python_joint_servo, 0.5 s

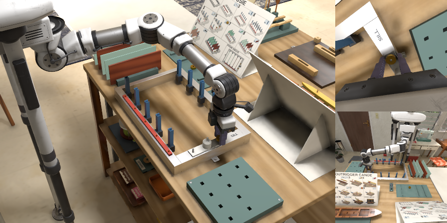R joints 13 100 103 75 78 80 -70, 644 -467 66, 0 -1 -100, -26 -96 1, 35. Torso joints 609. Base. Camera 12 -1184 992, 38 65 -65, 86 -51 0
arm.servo_j([0.224, 1.737, 1.792, 1.304, 1.353, 1.398, -1.223])
arm.gripper.move(0.035)
torso.move(0.609)
base.move(0.000, 0.000, 0.000)

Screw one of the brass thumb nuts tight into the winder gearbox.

arm.servo_j([0.236, 1.780, 1.854, 1.301, 1.289, 1.355, -2.257])
